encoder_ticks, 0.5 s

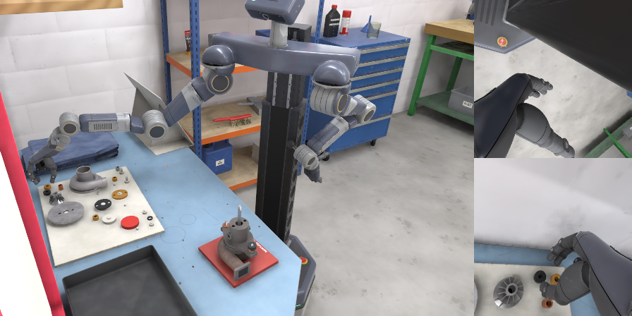R joints 51 58 -14 40 7 -59 22, 544 -678 75, 13 8 -99, 49 -87 -1, 37, tips 15 21 124, 24 73 125, 6 73 125, -10 40 66, -21 39 59. L joints -17 -63 -17 120 0 -103 0, -147 184 9, -91 39 -14, -2 29 96, 96, tips 15 12 123, 21 -106 124, 4 -106 125, -13 -107 122, -28 -104 102. Torso joints 535. Base. Camera 1327 423 869, -79 -35 -50, -42 91 3
2633,2709,1888,2498,2125,1372,2303,37,15,21,124,24,73,125,6,73,125,-10,40,66,-21,39,59,1854,1337,1853,3411,2042,875,2050,96,15,12,123,21,-106,124,4,-106,125,-13,-107,122,-28,-104,102,535,0,0,2048

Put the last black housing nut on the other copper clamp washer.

2636,2697,1891,2498,2133,1388,2288,37,15,21,124,24,73,125,6,73,125,-10,40,65,-22,39,59,1854,1336,1852,3411,2042,875,2051,96,15,12,123,21,-106,124,4,-106,125,-13,-107,122,-28,-104,102,535,0,0,2048
